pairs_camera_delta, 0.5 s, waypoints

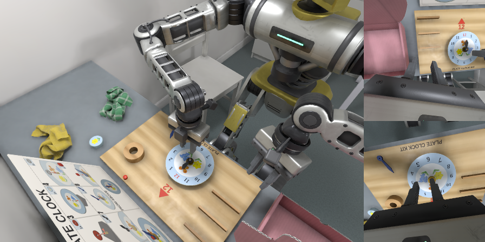R 19 78 696, 1 64 77, 78 47 -40, 28. L 187 136 546, -26 73 63, -51 -66 55, 35. Base. Camera 1387, -1 -64 -77

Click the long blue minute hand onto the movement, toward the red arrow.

R: position x=-35 y=-78 z=+76 rotation rx=+0.0 ry=-9.1 rz=-11.3 | L: position x=+0 y=+0 z=+0 | base forward=+0 left=+0 turn_left=+0.0
